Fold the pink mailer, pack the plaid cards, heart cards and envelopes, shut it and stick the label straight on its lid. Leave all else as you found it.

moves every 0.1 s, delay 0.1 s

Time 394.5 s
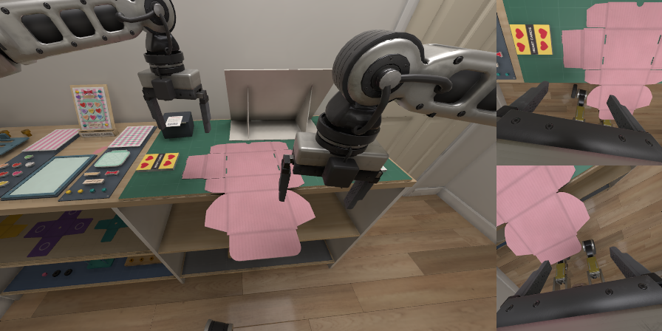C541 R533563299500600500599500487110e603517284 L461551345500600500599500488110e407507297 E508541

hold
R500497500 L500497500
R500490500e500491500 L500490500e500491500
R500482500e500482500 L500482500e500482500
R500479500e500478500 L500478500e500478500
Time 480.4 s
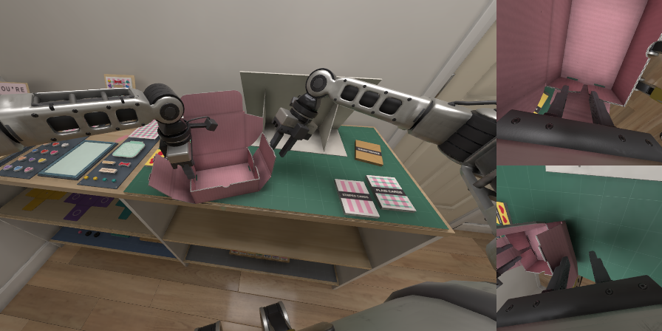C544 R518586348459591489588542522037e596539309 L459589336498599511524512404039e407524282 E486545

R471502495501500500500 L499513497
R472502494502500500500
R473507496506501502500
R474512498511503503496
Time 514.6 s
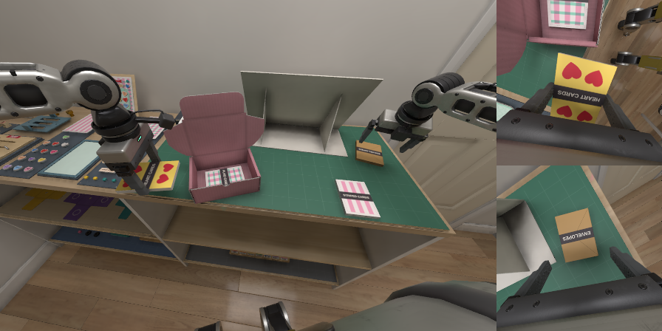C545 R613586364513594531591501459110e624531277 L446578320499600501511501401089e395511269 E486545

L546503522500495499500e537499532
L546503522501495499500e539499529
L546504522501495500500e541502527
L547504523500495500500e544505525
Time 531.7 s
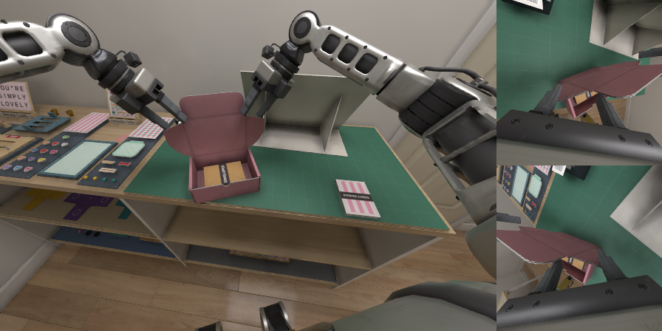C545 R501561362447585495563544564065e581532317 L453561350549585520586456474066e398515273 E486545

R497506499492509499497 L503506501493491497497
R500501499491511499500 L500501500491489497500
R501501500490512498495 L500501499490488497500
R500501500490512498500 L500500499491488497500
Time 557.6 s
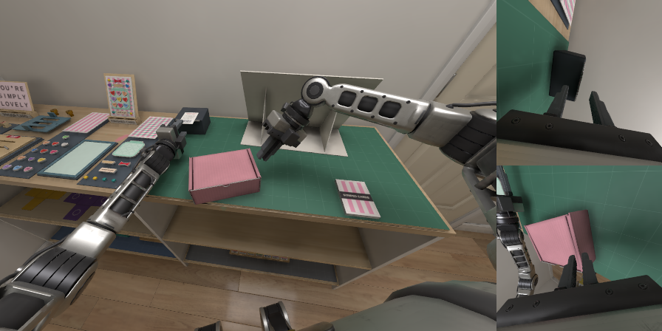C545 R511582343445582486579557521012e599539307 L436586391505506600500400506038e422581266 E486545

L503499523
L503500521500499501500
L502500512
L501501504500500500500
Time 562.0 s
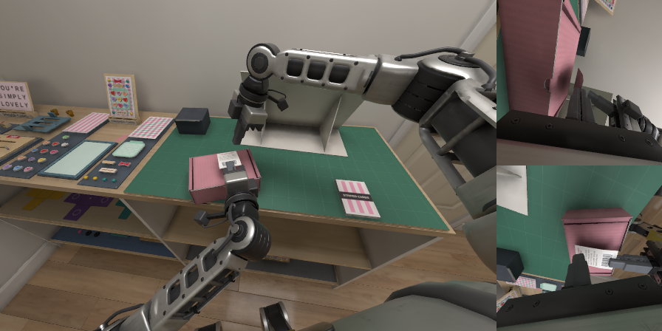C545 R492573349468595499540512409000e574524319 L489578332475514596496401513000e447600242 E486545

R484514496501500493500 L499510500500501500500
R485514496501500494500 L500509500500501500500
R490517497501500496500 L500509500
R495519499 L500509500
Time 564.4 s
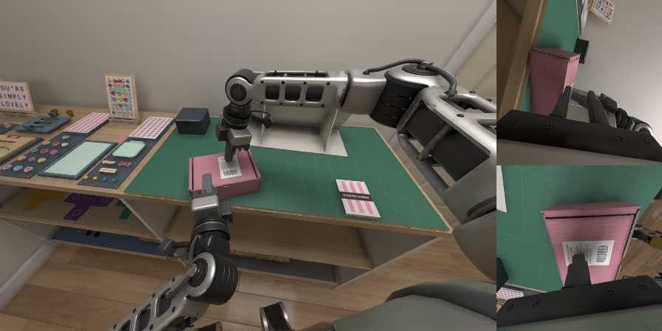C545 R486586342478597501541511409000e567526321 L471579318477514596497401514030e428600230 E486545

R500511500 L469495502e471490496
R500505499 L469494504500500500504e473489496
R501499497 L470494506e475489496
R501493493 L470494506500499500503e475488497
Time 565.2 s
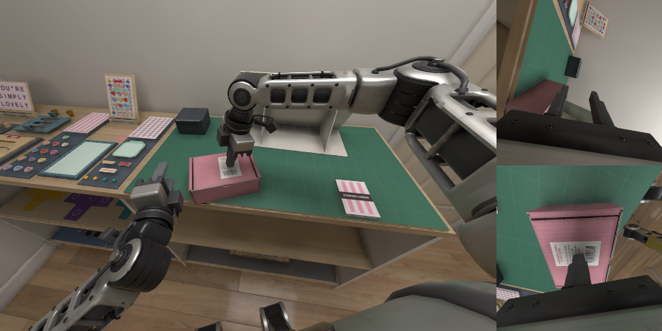C545 R488585337477597501541511409000e570526320 L448574322477514596497401514040e407591226 E486545

R500510500
R500504500 L500500500
R501498497
R502492493
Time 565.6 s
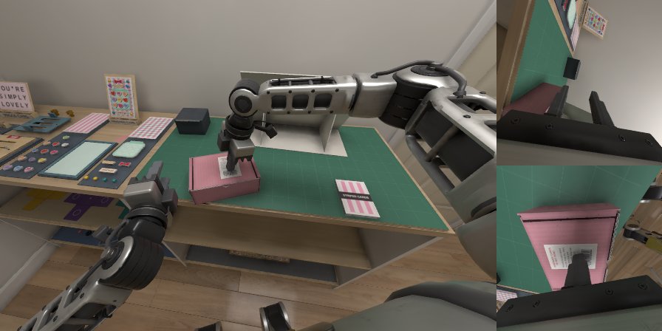C544 R487588336477597501541511409000e570527320 L447574322477514596497401514040e407591226 E486545

R503491488
R504496486
R502507491
R500513497
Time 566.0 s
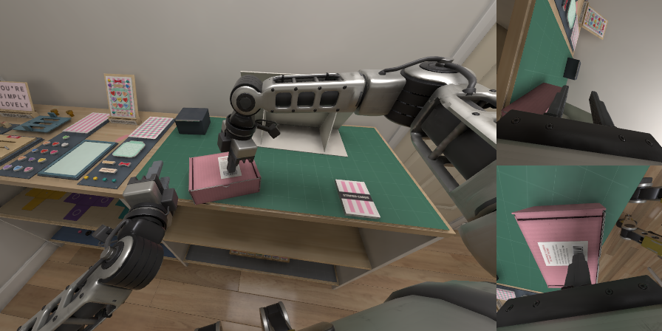C545 R489585332477597501541511409000e572526320 L447574322477514596497401514040e407591226 E486545

R500510499
R502501500500500500519
R509486501
R520472500499500500516e518485494
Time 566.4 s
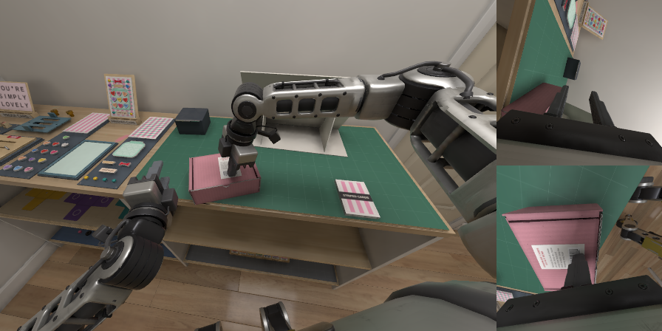C545 R489587331477597501541511409019e574527319 L447574322477514596497401514040e407591226 E486545

R530466501499500504500e533485488
R539475501498500506506
R544482501498500507500
R546484500498500507507
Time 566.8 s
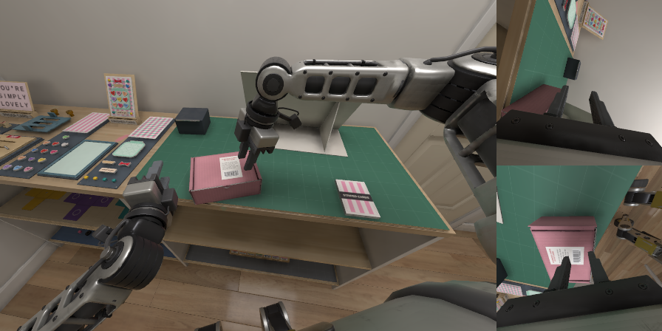C545 R503575332471596500540512409033e591523312 L447574322477514596497401514040e407591226 E486545

R546485499498499507500
R542487500498499506500
R526492500499500504500
R509498499499500501500
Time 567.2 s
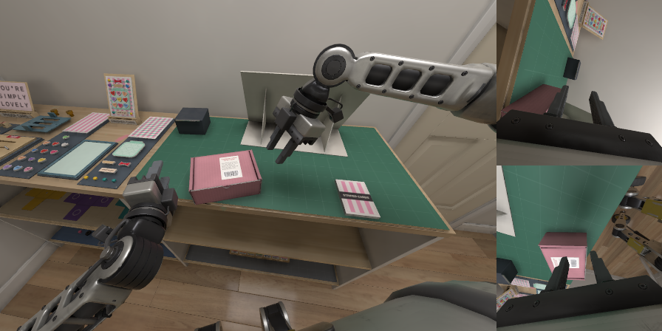C545 R521569332462592497539513409040e607525301 L447574322477514596497401514040e407591226 E486545

R500500500
hold
R500500500
hold
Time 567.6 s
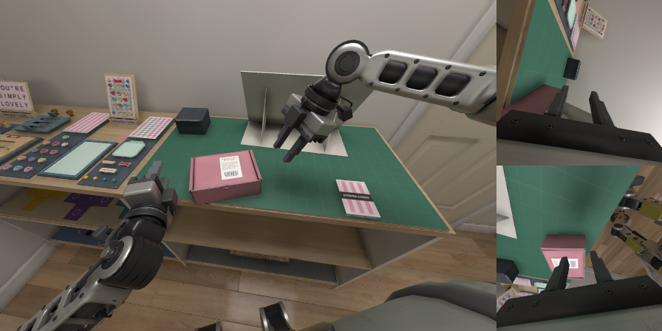C545 R522569332462592497539513409040e607525301 L447574322477514596497401514040e407591226 E486545

hold
hold
hold
hold
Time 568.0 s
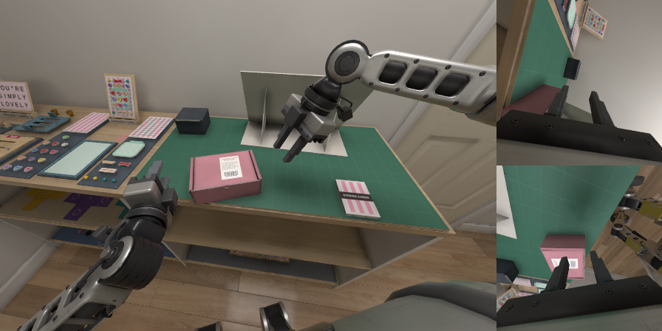C545 R522569332462592497539513409040e607525301 L447574322477514596497401514040e407591226 E486545

hold
hold
hold
hold
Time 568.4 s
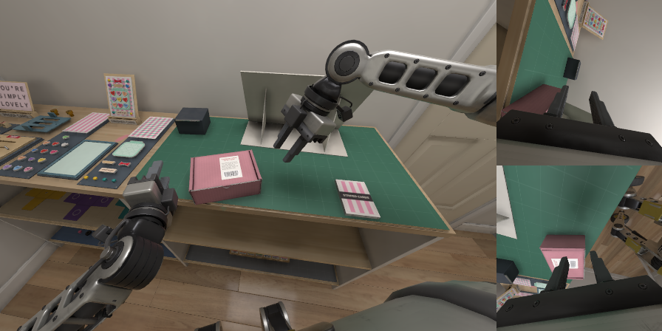C545 R522569332462592497539513409040e607525301 L447574322477514596497401514040e407591226 E486545

done
